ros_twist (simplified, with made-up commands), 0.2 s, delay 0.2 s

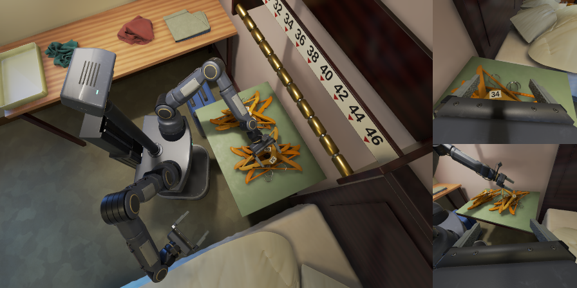R 264 -383 1017, 58 72 -38, 77 -64 -4, 110. L 624 -48 906, 58 -60 -56, -77 -62 -13, 110. Base. Camera 391 -331 1966, -5 32 -95, 100 3 -4

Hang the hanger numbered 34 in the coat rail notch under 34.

right_twist: {linear: {x: 0.000, y: 0.000, z: 0.000}, angular: {x: 0.00, y: 0.00, z: 0.00}}
right_gripper: {position: 0.110}
left_twist: {linear: {x: -0.003, y: -0.052, z: -0.027}, angular: {x: -0.09, y: 0.11, z: 0.81}}
left_gripper: {position: 0.110}
cmd_vel: {linear: {x: 0.000, y: 0.000}, angular: {z: 0.00}}
